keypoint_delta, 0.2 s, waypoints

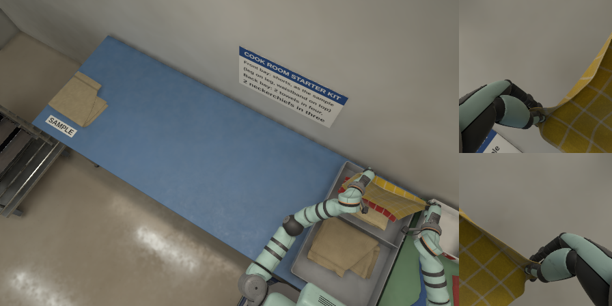R 756 1314 253, 30 80 51, 39 -59 71, 0, tips 15 39 104, 18 45 106, 4 32 102. L 534 1312 387, 30 80 52, -56 59 -59, 0, tips 13 -38 104, 19 -42 105, 4 -35 104. Base. Camera 1707, -2 94 34, 100 2 0

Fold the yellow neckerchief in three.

R513511512503498502502497502t502531481i497475486m501494496 L512511513503497502502497502t505468479i495525485m502509493 B500500500
